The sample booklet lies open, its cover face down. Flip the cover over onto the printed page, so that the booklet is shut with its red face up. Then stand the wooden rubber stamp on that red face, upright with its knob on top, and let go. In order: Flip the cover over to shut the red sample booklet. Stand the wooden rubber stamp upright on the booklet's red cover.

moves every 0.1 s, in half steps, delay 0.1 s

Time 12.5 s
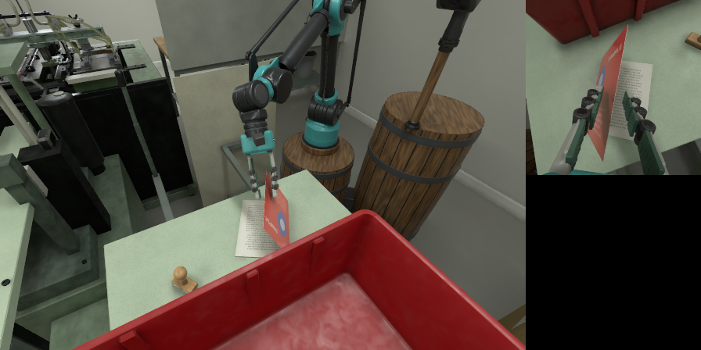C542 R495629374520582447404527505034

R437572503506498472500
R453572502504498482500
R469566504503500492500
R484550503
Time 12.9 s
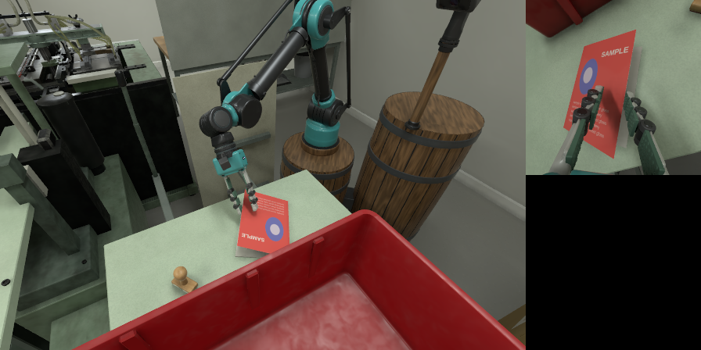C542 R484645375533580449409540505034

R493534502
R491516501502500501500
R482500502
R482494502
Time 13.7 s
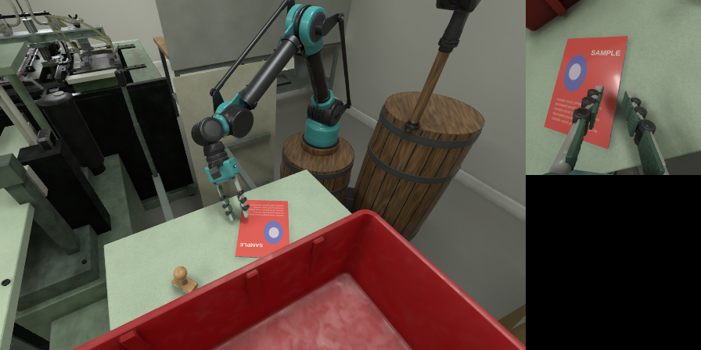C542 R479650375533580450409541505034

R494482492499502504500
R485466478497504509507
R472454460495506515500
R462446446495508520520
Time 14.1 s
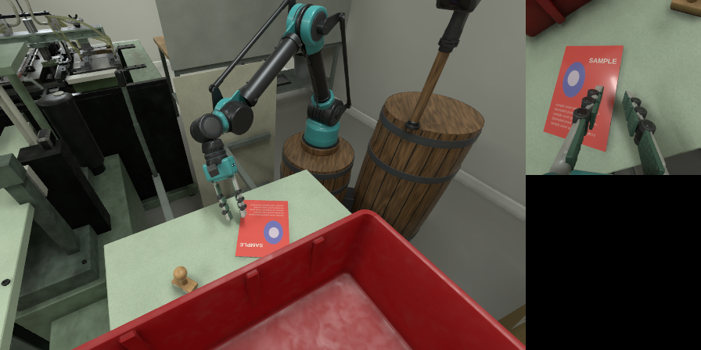C542 R476645371528581448407536506034

R454446433494508523500
R450452425491510524528
R445460421491510524500
R445464421491510524505
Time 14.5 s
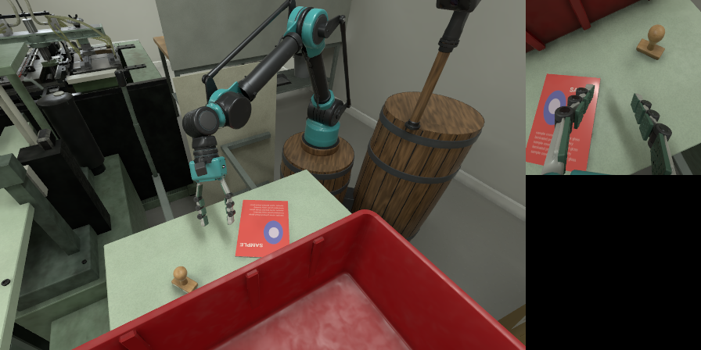C542 R463634354509582443402519512066

R447474422492510523500
R451482423492510523500
R462494435493508519500
R474502453495506515500
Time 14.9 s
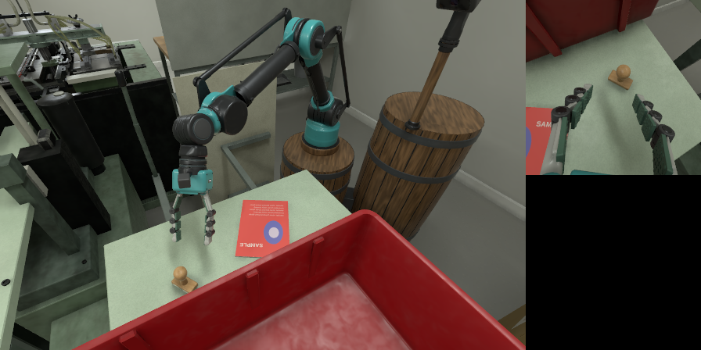C542 R453631337493580440402504518068

R485504471495504509500
R495502485496502505500
hold
hold
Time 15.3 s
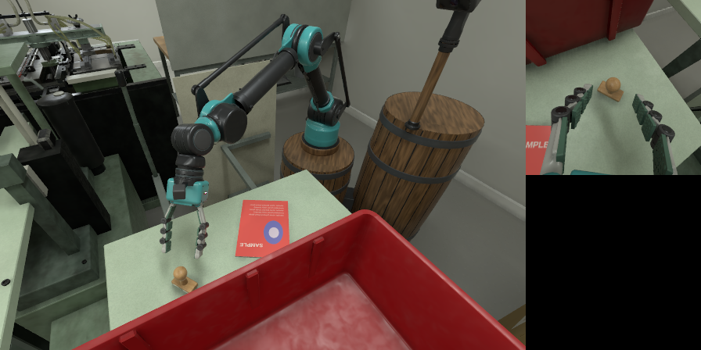C542 R450632333488578438402500519068

hold
R499510491
R497524478
R496534469
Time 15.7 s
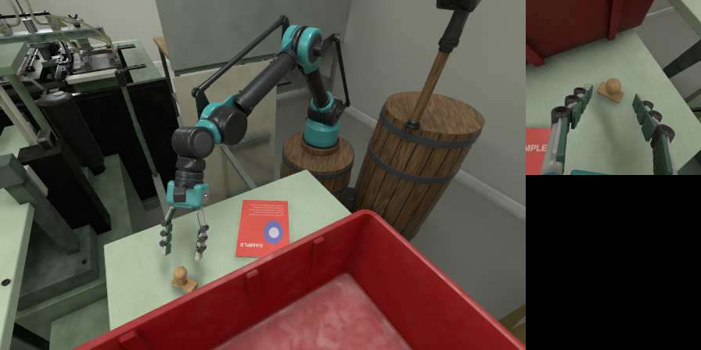C542 R450635330488578438402500519068

R497538467
R497532471
R499520480500500500460
R500510489500500500460
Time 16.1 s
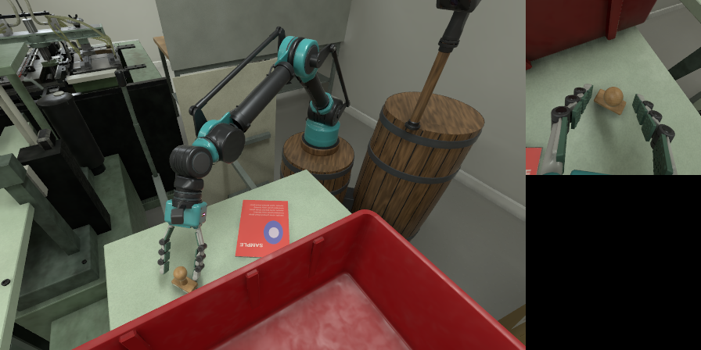C542 R449642324488578438402500519068

R502504494500500500460
R501500498
R502498501500500500460
R502496501500500500460
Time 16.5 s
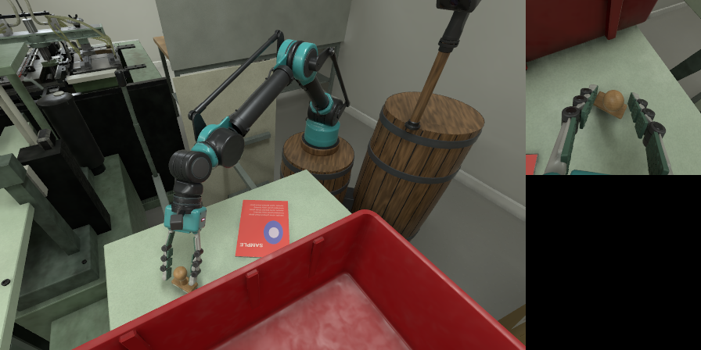C542 R449643323488578438402500519046

R502496501499500502461
hold
R501496503500500500500
R503494503
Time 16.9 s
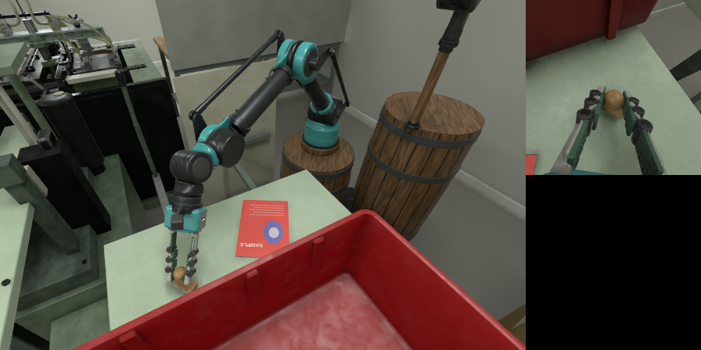C542 R449643323488578438402500519028

R506482506
R515466512
R534456529
R551456546500498500500
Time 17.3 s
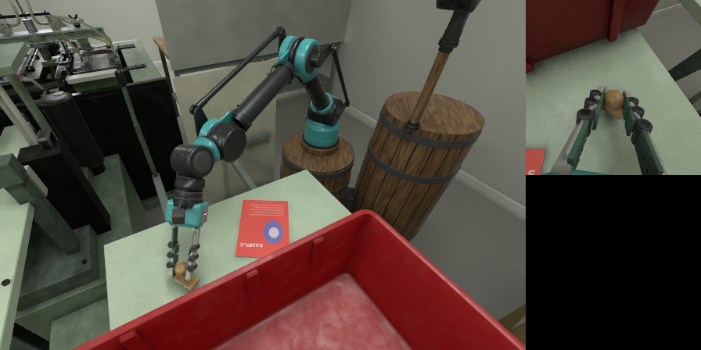C542 R451639325488578438402500519028

R564462559500496500500
R569472563500494500500
R572480566500494500500
R574486567500494500500
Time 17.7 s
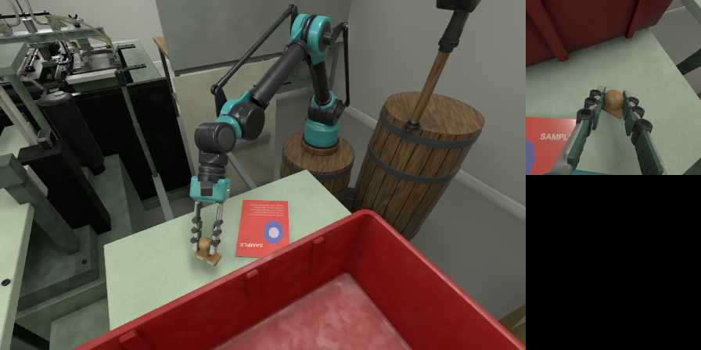C542 R467632339490577437401500516028

R574490567503494499500
R574496567503494499500
R574502567500494500500
R572506566500494500500
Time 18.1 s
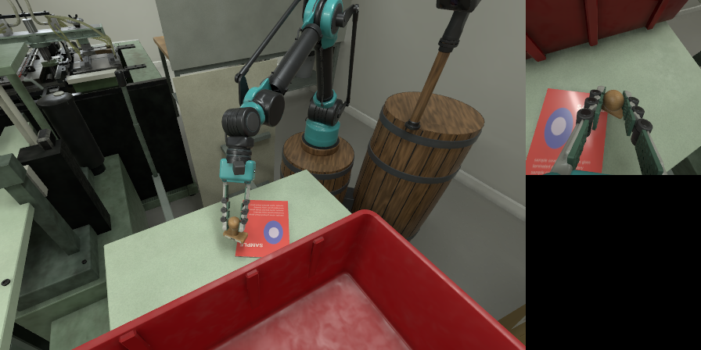C542 R483631354492577437401500512028

R567510562503494499500
R561516554503494499500
R548522543
R533522531
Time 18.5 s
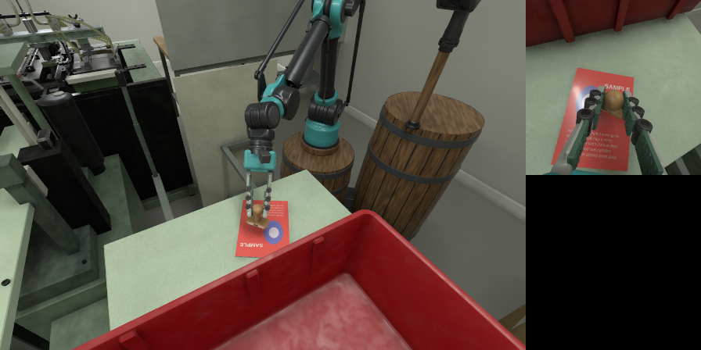C542 R495635365494578437400500508028

R517516517
R508508507
R503502503
hold
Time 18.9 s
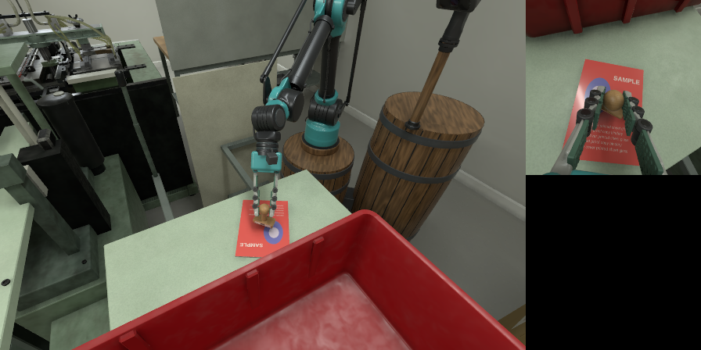C542 R499638368495578438400500508028

hold
R502506501
R501514503
R501514503
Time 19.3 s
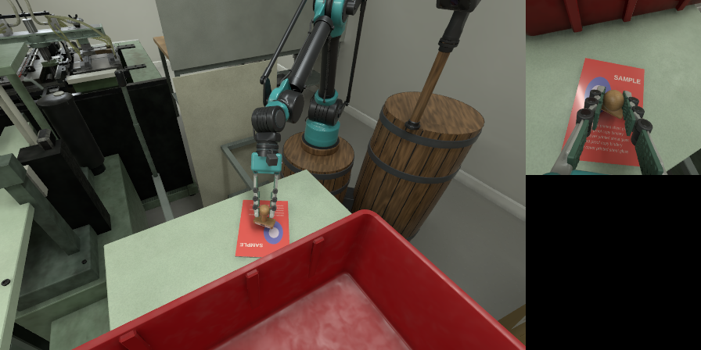C542 R499640368495578438400500508028

R501510503
R502504501
hold
hold
R502498501500500500520
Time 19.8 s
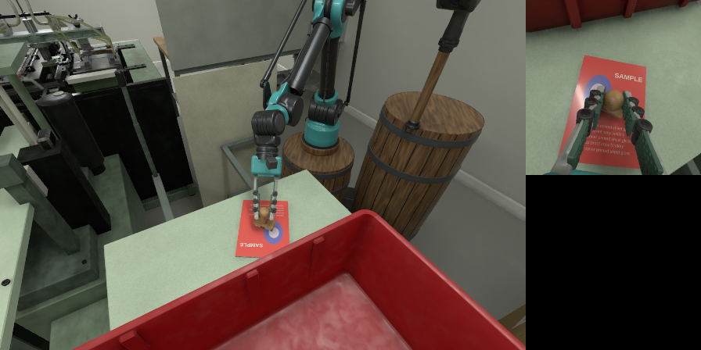C542 R499642368495578438400500508028

hold
hold
hold
hold
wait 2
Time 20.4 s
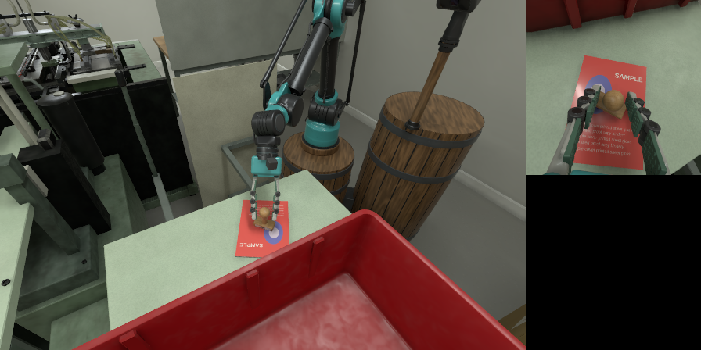C542 R499642368495578438400500508048

hold
R503488510500500500514
R503474520
R503456533499500502537
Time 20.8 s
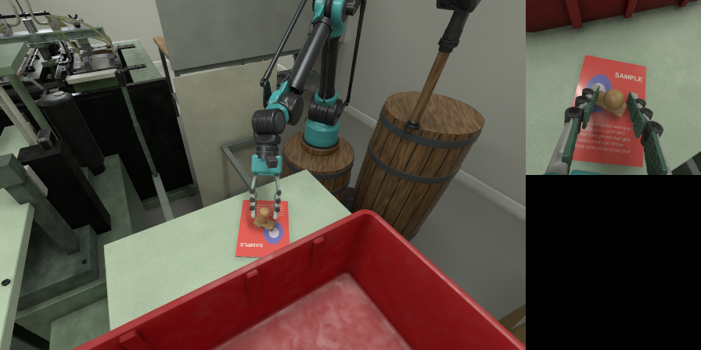C542 R499641369495578438400500508048

R503436544
R505422551
R506418549
R506426543
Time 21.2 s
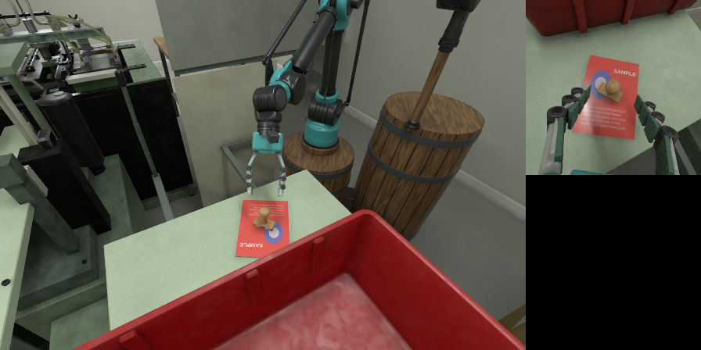C542 R500624380495578438400500508085

R504442531
R503458520498500499500
R502474511
R502486507
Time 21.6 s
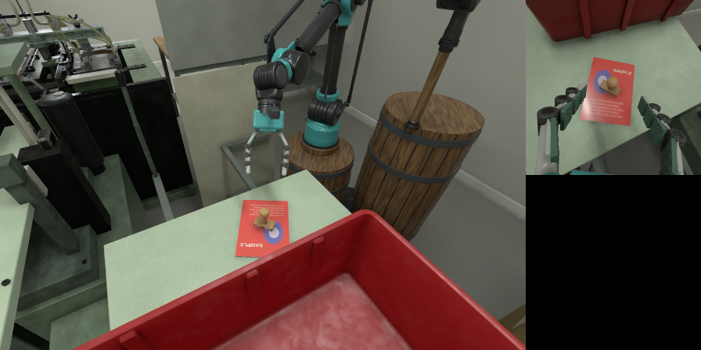C542 R500615385495578437400500508085

R501494503
hold
hold
hold
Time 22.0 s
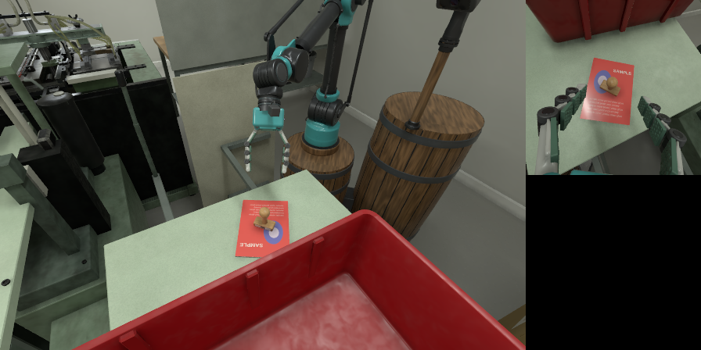C542 R500615385495578437400500508085

hold
hold
hold
hold
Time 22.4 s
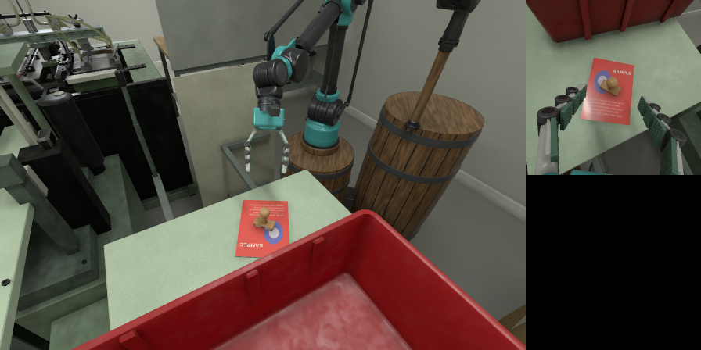C542 R500615385495578437400500508085

hold
hold
hold
hold
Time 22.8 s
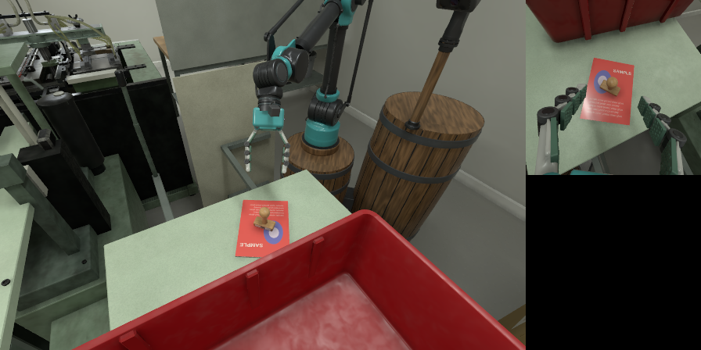C542 R500615385495578437400500508085

done
